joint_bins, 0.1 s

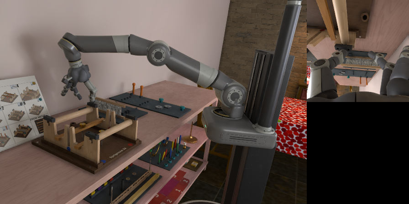R joints -6 60 -6 35 -48 116 -11, 762 -24 162, -16 -26 -95, 90 -44 -3, 62, tips 0 -44 175, 30 125 157, 0 42 178, -30 122 159. Torso joints 720. Base. Camera 374 1137 543, 4 -95 -30, -99 -6 9

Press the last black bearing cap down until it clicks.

128 129 128 129 129 126 129 107 128 128 128 128 128 128 128 128 128 128 128 128 128 128 128 128
